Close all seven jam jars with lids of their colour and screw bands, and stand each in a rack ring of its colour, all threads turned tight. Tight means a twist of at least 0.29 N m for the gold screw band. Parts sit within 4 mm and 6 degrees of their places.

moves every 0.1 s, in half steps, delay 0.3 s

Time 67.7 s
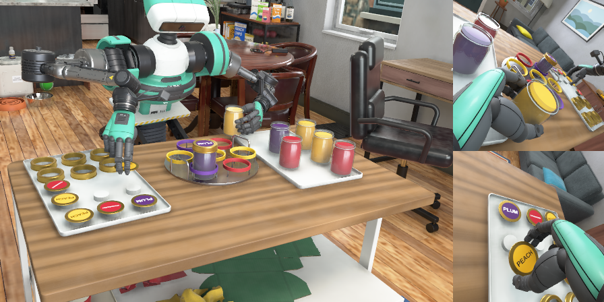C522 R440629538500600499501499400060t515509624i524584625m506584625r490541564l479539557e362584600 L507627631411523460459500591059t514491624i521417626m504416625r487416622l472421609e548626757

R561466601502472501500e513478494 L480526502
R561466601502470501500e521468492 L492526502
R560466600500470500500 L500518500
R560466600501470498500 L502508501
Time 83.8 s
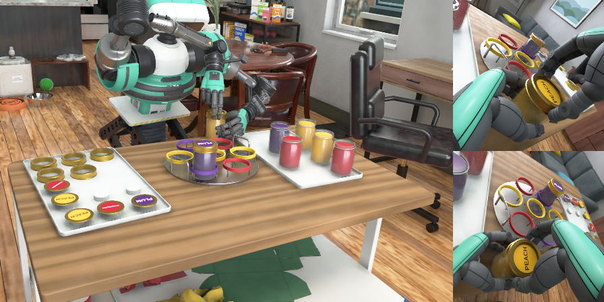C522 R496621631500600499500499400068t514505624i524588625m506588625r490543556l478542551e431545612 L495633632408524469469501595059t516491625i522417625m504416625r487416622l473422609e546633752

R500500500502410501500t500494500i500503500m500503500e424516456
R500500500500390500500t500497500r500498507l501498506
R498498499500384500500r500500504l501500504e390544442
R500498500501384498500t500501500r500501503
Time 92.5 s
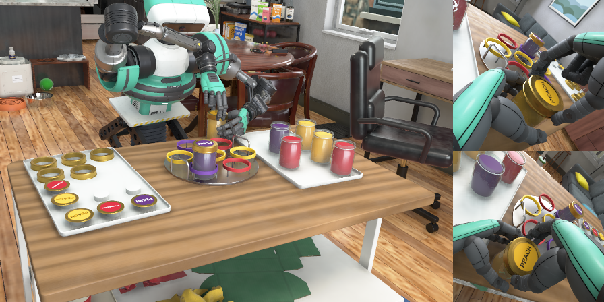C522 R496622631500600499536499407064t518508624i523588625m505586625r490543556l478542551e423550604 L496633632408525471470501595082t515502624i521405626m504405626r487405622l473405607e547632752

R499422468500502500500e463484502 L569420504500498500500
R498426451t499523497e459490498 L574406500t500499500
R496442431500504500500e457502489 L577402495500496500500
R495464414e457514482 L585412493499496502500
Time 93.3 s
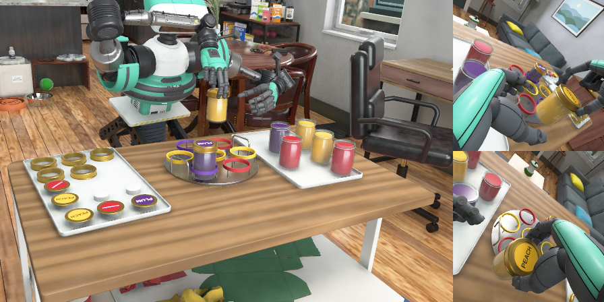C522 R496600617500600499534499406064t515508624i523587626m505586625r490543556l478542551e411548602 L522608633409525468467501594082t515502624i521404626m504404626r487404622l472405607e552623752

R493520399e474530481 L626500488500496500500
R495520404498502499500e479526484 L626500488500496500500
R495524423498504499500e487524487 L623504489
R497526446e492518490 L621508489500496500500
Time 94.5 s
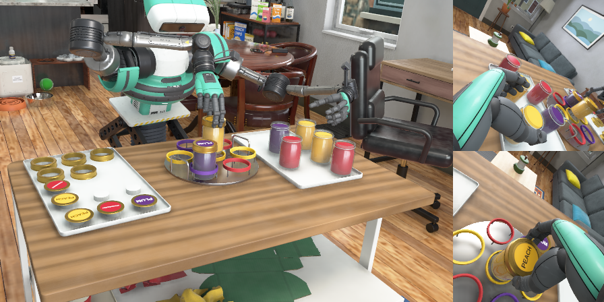C522 R494610578501600499530498405064t515508624i523587626m505586625r490543556l478542551e400560594 L583615626410523463462501592082t515502624i521404626m504404626r487404622l472405607e556622723

hold
hold
hold
hold
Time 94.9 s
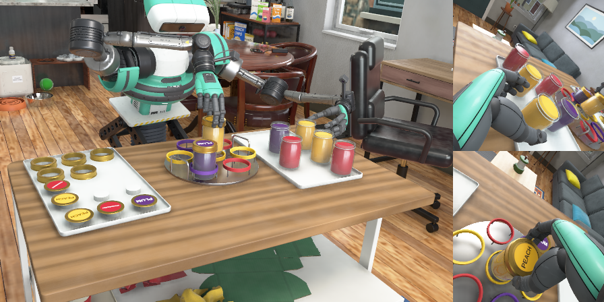C522 R494610578501600499530498405064t515508624i523587626m505586625r490543556l478542551e400560594 L583624626411524461460501592082t515502624i521404626m504404626r487404622l472405607e555625723

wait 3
R497500501501500498500
R496506502
R496510502501500498500
R499508502501500498500
R500508500
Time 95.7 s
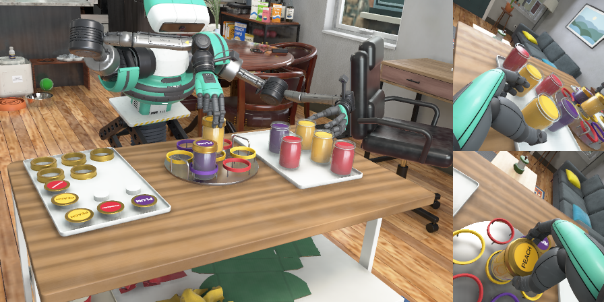C522 R494611578502600499530499405064t515508624i523587626m505586625r490543556l478542551e400561594 L583624626411524461460501592082t515502624i521404626m504404626r487404622l472405607e555625723

R500508500
R499508502
R499506502
R499506502
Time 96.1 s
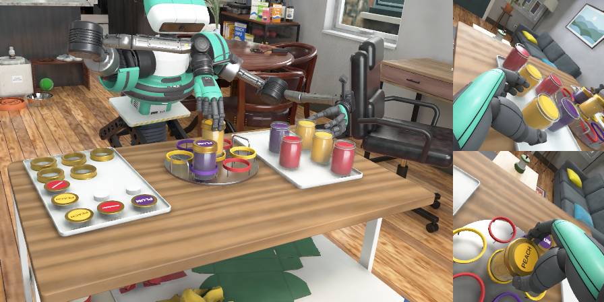C522 R494613578502600500530499405064t515508624i523587626m505586625r490543556l478542551e400562594 L583624626411524461460501592082t515502624i521404626m504404626r487404622l472405607e555625723

R499506502
R499508502
R499508502
R499508502
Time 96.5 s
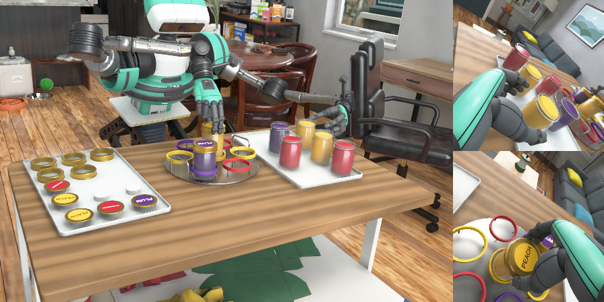C522 R494615578502600500530499405064t515508624i523587626m505586625r490543556l478542551e400563593 L583624626411524461460501592082t515502624i521404626m504404626r487404622l472405607e555625723

R499506502
R499506502
R499508502
R499508502
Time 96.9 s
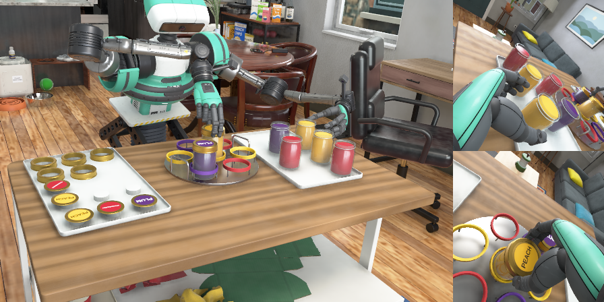C522 R494618578502600500530499405064t515508624i523587626m505586625r490543556l478542551e400563593 L583624626411524462460501592082t515502624i521404626m504404626r487404622l472405607e555625723

R499508502
R499506502
hold
hold
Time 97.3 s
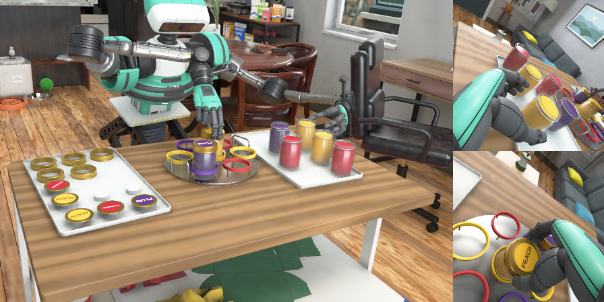C522 R494620578502600499530499405064t515508624i523587626m505586625r490543556l478542551e400564592 L583624626411524462460501592082t515502624i521404626m504404626r487404622l472405607e555625723

hold
R499498502t500520498i499489500m501490499
R498500503500502500500t500509500i500495500m501495500
Rt500499500i500501500m499500500
Rm500501500
Rt500498500i499501500m500501500
Rt500498500i500501500m500501500
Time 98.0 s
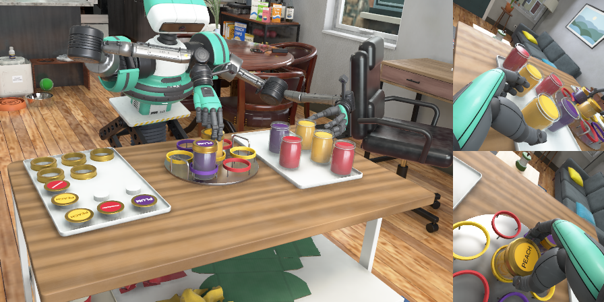C522 R493621578502600499530499405064t515508624i524588626m506587625r490543556l478542551e400565592 L583624626411524461460501592082t515502624i521404626m504404626r487404622l472405607e555625723

Rt500496500i500503500m500503500
Rt500493500i500507500m500506500r500498504l500498504
Rt500495500i500506500m501506500l500499503
Ri500502500m501502500r500498507l501498506
R498494499i500497500r500499504 L496502500
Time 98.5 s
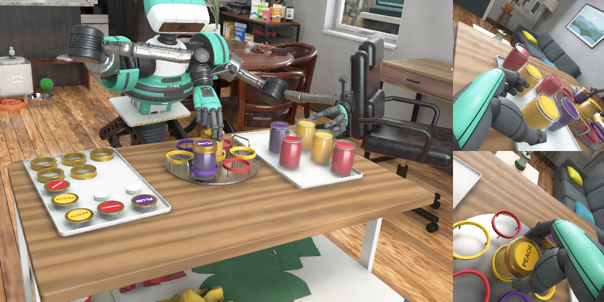C522 R493621578502600499529499404072t515504624i524592626m505591625r490543556l478542551e400565592 L583624626411524461460501592082t515502624i521404626m504404626r487404622l472405607e555625723

R498486499r500500504l500500503e500490504 L489506495
R493476493t500503500i500496500m500496500r500499504l500500503 L477514488500502500500
R479468484500502500500i500499500m500499500 L462522481
R458468466500504500500t501511501i500496501m500495500r499500500l501500500 L456528477500502500500e492520509
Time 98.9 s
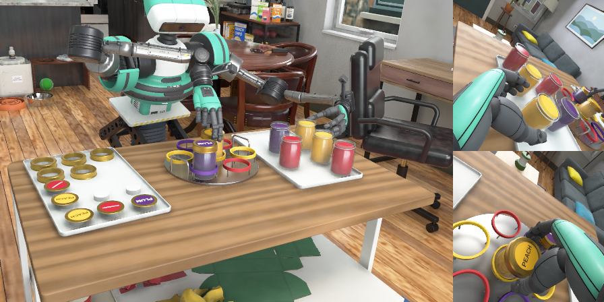C522 R493620578502600500529499404079t515500624i524595626m506594625r490541563l479539557e400565592 L582625626411524462460501592082t515502624i521404626m504404626r487404622l472405607e555625723

R436472448500508500500t500501500i500499500m500499500r499500500l501500501 L456530479
R420480432500510500500t500508500i500495500m500495499r500500499l500500499e427516506 L466524486
R410484426499510502500t500496499i500501499m500501500r500500501l500500501e425520509 L477516492
R406488424499510502500i500501500m500501500e426524512 L488506497t500495500i500504500m500505500r500504500l500505502
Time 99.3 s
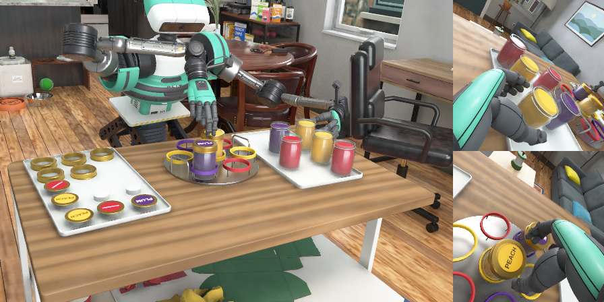C522 R488614574502600499528499404070t515506625i524591626m506591625r490540565l479539559e395564593 L575629622410524463462501592082t515502624i521404626m504404626r487404622l472405607e553628724

R405496423501510503500e430532513 L494504498t500489500i500510500m500511500r500510500l500511502
R406502421500510500500t500498500e434536515 Lt500489500i500511500m500511500r500511500l500512502
R406512421500510500500e444538514 Lt500489500i500510500m500512500r500511500l500511500
R407518422499510502500 Lt500490500i500498500m500499500r500511500l500504500
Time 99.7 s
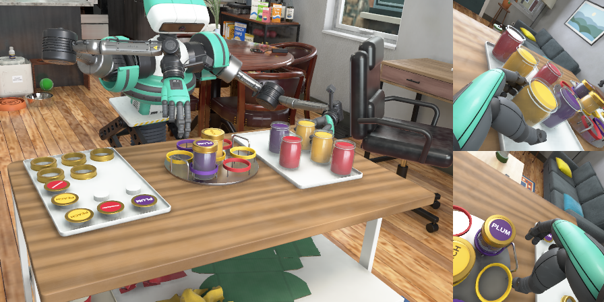C522 R470612559502600499521499402071t515504624i524591626m506590625r490540566l478539560e380568595 L571633621410524463462501592077t515499625i521407626m504407626r487406622l473407608e552631726

R408526425499512502500 Lt500493500i500502500m500501499r500500499l499498500
R410532426499512502500 Lt502476497i500509499m501504498r501502499l499495500
R410534426500510500500 Lt502463492i500519498m501510498r501505499l500498500
R410534426500510500500 Lt503460491i500520498m500511499l500501500
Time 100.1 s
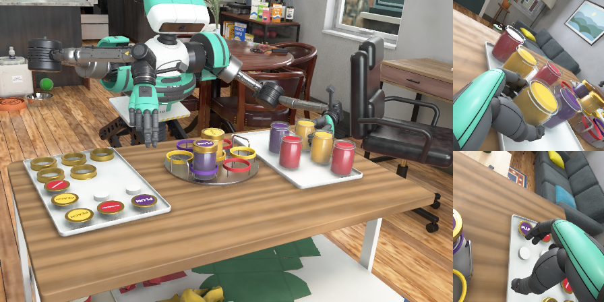C522 R451614543502600500514499401072t515503624i524591626m506591625r490540566l478539560e368575598 L571633621410524463462501592064t515493625i521414626m504414626r487416622l473419609e552631726

R408534425499510502500 Lt503459490i500523497m500514498l500504500
R408532425499510502500e485516512 Lr500507500l499504500
R410532426499510502500e490508508
R413530428498510499500
